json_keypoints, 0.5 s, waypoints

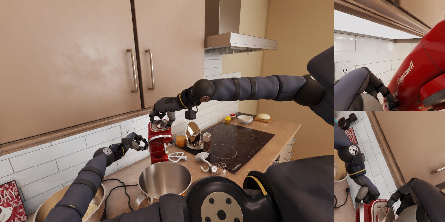R 422 361 434, 44 28 -85, 8 94 35, 25, tips 15 19 124, 15 75 125, 6 43 74, -10 41 66, -22 39 59. L 509 452 294, 52 -63 -58, -84 -22 -50, 6, tips 15 -32 124, 16 -60 125, 6 -45 63, -10 -43 56, -22 -42 51. Camera -154 283 650, 96 8 -28, 7 -100 -5
{"right": {"points": [369.7, 327.4, 536.4, 420.7, 339.6, 426.2, 424.3, 381.9, 441.8], "thumb": [15.5, 18.9, 124.5], "index": [14.9, 75.1, 125.4], "middle": [6.3, 43.3, 73.9], "ring": [-9.8, 40.6, 65.9], "little": [-21.8, 39.4, 59.2]}, "left": {"points": [446.6, 527.9, 363.5, 497.6, 449.3, 287.5, 519.6, 455.2, 300.6], "thumb": [15.4, -31.6, 124.2], "index": [15.5, -60.2, 125.4], "middle": [6.4, -45.4, 63.1], "ring": [-10.0, -43.1, 55.7], "little": [-21.8, -41.5, 51.2]}}

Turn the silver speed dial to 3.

{"right": {"points": [368.8, 328.7, 536.2, 420.8, 343.1, 427.4, 423.6, 378.7, 440.0], "thumb": [15.3, 22.1, 124.5], "index": [14.9, 72.0, 125.4], "middle": [6.3, 43.4, 74.1], "ring": [-9.8, 40.6, 66.0], "little": [-20.7, 39.4, 59.2]}, "left": {"points": [446.5, 527.8, 363.7, 500.1, 449.8, 289.2, 516.8, 454.3, 299.2], "thumb": [16.1, -44.1, 120.5], "index": [17.4, -48.1, 121.4], "middle": [6.3, -45.4, 63.0], "ring": [-10.1, -43.4, 55.5], "little": [-21.1, -40.8, 51.4]}}
